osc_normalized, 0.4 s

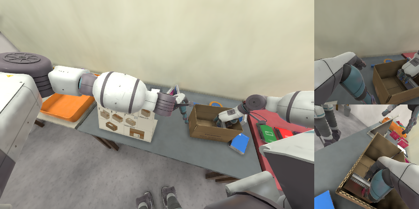R 338 -547 103, -6 -21 -98, 39 89 -22, 24, tips 22 35 153, 30 79 154, 6 80 154. L 428 -274 252, -19 -46 -87, -93 37 1, 119, tips 21 14 152, 30 -130 154, 6 -130 155. Base. Head -14 52. Camera 119 -19 770, 60 -15 -78, -25 -97 0

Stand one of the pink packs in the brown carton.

[0.003, -0.003, -0.054, 0.000, 0.000, 0.000, 0.84, -0.007, -0.090, 0.031, 0.002, 0.050, 0.016, 0.002, 0.033, 0.008, 0.000, 0.000, 0.000, 0.000, 0.000, 0.000, -1.00, 0.000, 0.000, 0.000, 0.000, 0.000, 0.000, 0.000, 0.000, 0.000, 0.000, 0.000, 0.000, 0.000, 0.000]
